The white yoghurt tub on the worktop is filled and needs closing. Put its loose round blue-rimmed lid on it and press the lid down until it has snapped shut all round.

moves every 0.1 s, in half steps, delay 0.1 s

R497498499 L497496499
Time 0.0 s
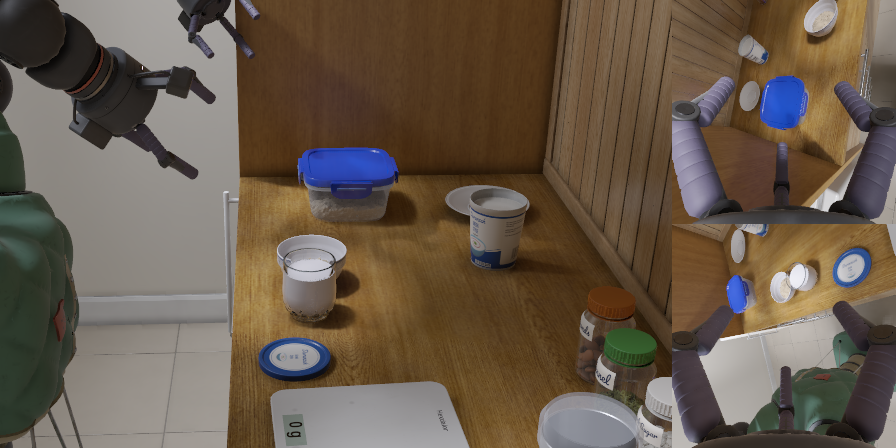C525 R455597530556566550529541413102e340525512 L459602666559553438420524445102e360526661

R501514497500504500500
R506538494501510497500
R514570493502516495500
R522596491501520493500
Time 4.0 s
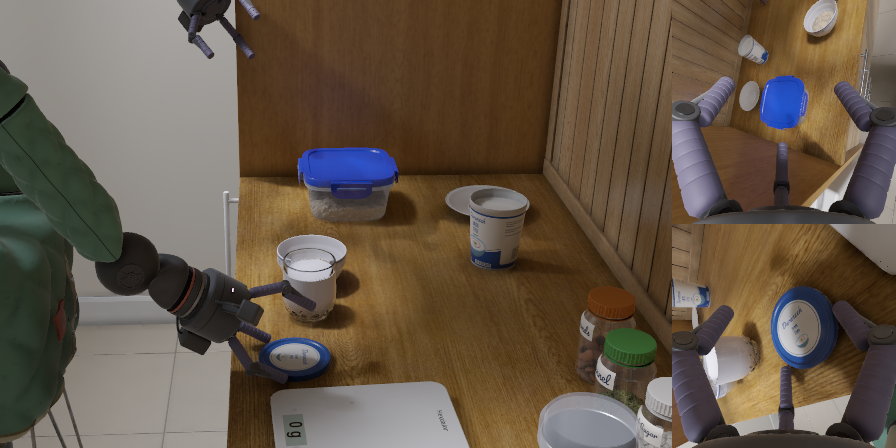C525 R485667531579557522496541409102e384563511 L459602666558553438420524445102e360526661

hold
hold
hold
hold
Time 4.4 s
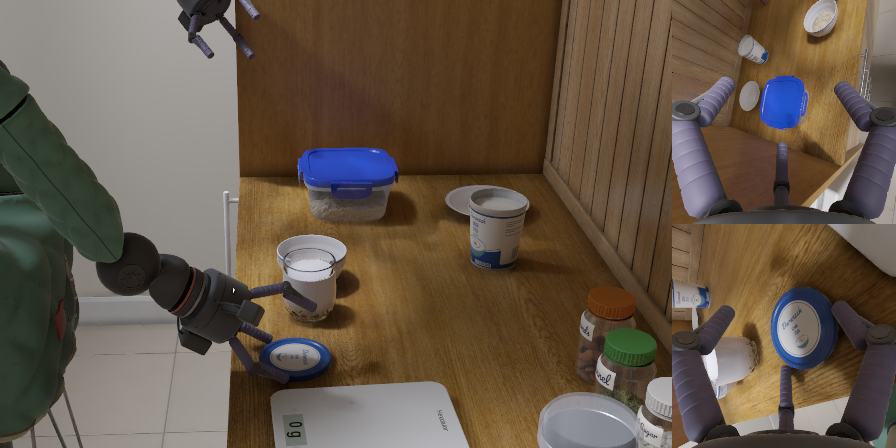C525 R485667531579557522496541409099e385563511 L459602666558553438420524445102e360526661

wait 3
R498474496
R497448495e489460492
R503410494e474440493
R508386498e463430495
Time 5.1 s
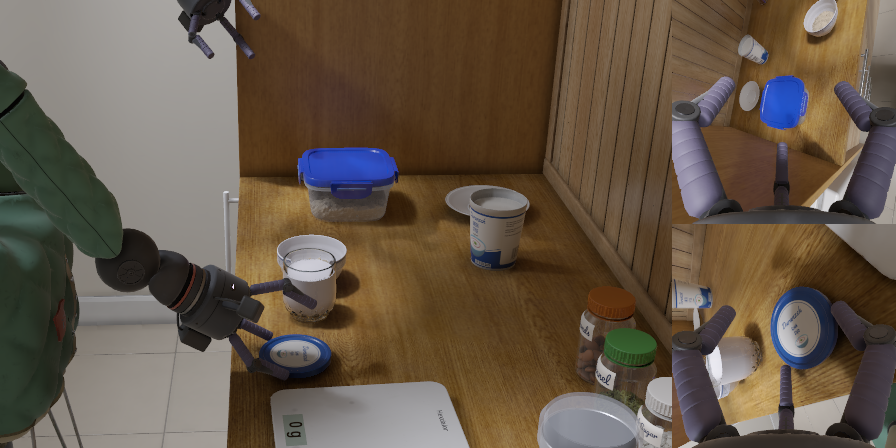C525 R485664531579557522495541409099e384561511 L459602666558553438420524445102e360526661

R521372509500492500500e471428493
R532372526500486500500e495426487
R551384545500480500500e527432483
R566404565500478500500
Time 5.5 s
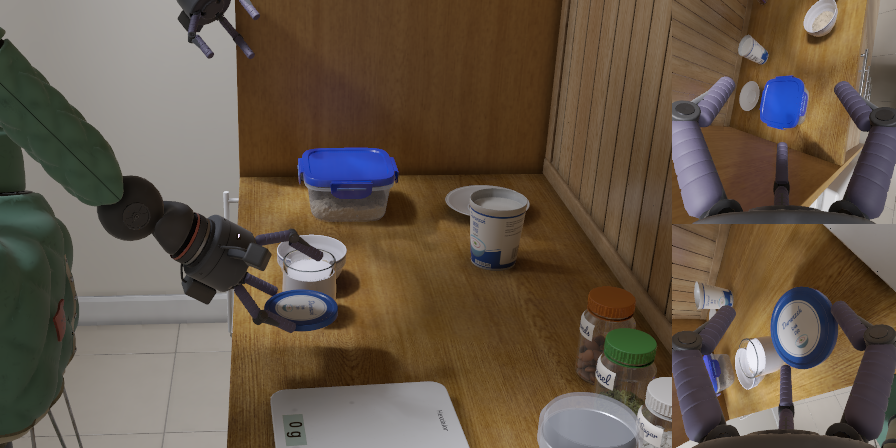C525 R488646532579557524498541409099e379549510 L458602666558553438420524445102e360526661

R579426581500476500500
R586444590502476499500
R590460597502476499500
R593474600502476499500
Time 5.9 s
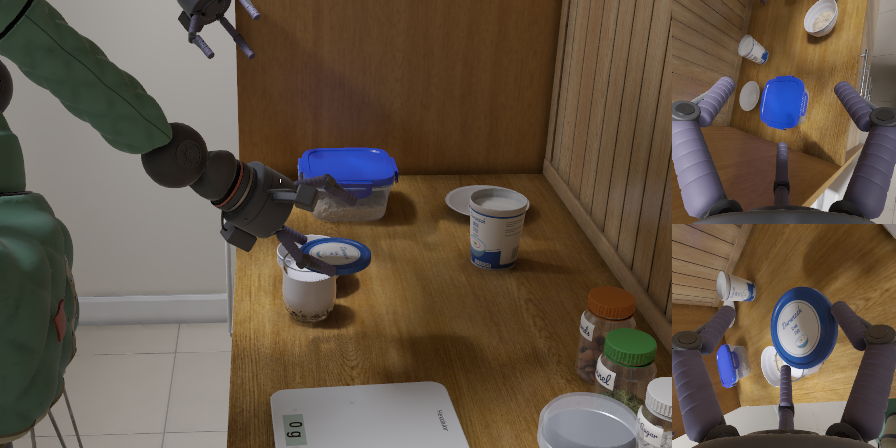C525 R500633543575558533509540409099e389541508 L459602666558553438420524445102e360526661

R594486602502478499500
R594492602502478499500
R594498602501478497500
R594502602501476497500
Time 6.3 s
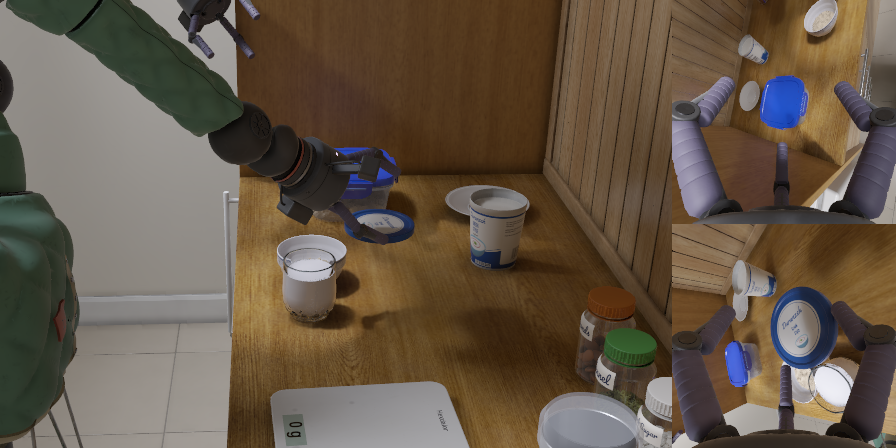C525 R515630559570558543520541411099e407541511 L459602666559553438420524445102e360526661

R596504601501476497500
R594504597502476499500
R582504583500478500500
R565504567500480500500
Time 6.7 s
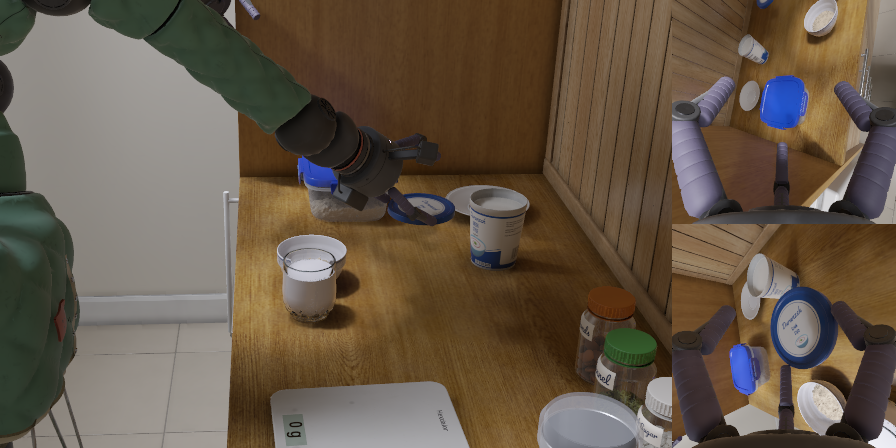C525 R531631576564557552532541415099e426545518 L459602666559553438420524445102e360526661

R541502539499486498500
R519498519
R506496503502496499500
hold
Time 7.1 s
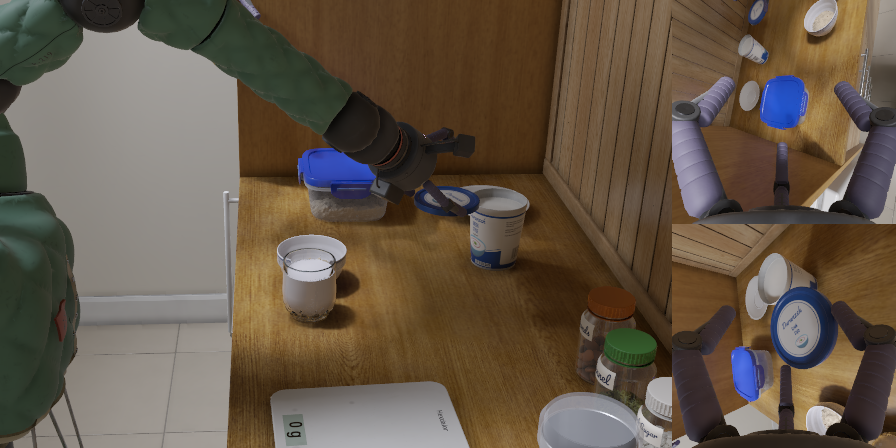C525 R539632584559558557539541418099e434550523 L459602666558553438420524445102e360526661

hold
hold
R515500515503500496500
R534504534505500493500
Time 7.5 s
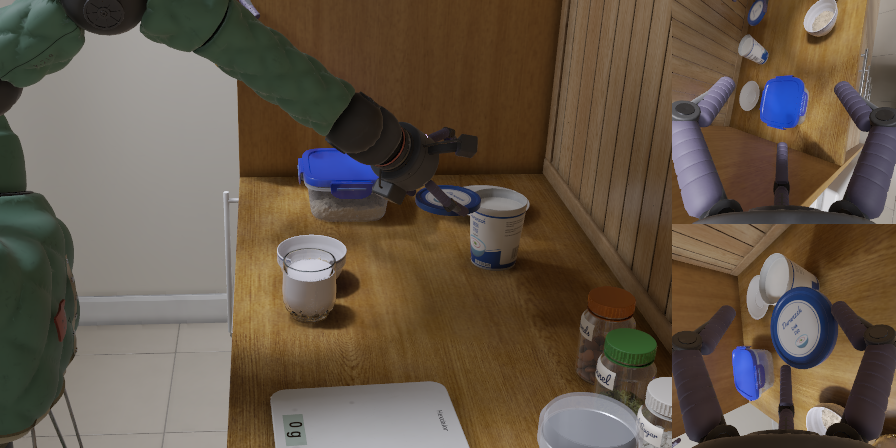C525 R540632585558557558541541418099e435550523 L459602666558553438420524445102e360526661

R555510557508500489500
R569516570510500488500
R575518574510502488500
R571520571510502488500
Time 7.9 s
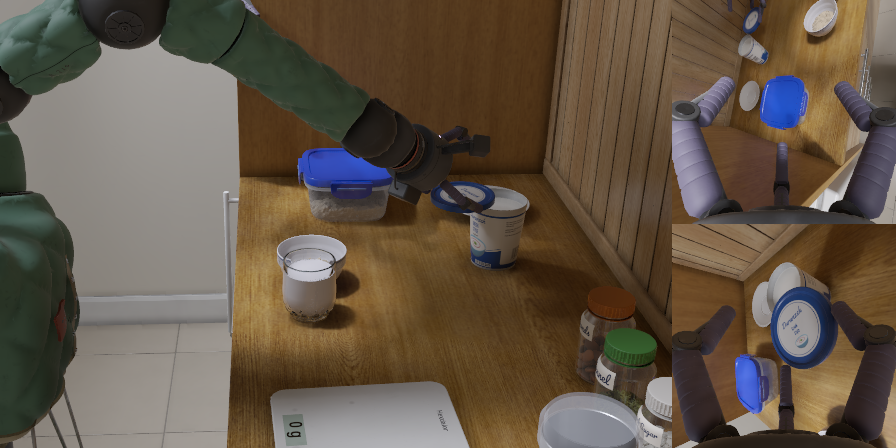C525 R546633591560554559542542420099e440557528 L459602666559553438420524445102e360526661

R559518560510502488500
R544516545510500488500
R526510524509500491500
hold
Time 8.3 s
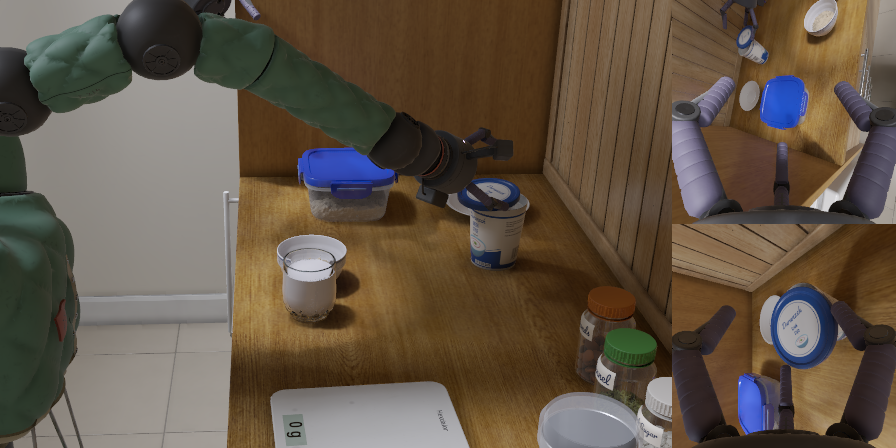C525 R558637602563547562545543422099e447568536 L459602666558553438420524445102e360526661

hold
hold
hold
hold
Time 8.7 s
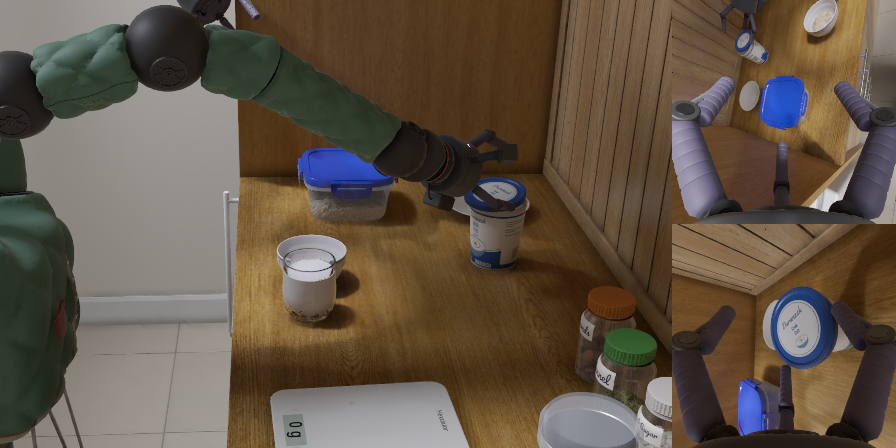C525 R560638604564543563546544423099e448570537 L458602666558553438420524445102e360526661

R499502503
R501506506501500502500
R502506508
R505504509
R506500508
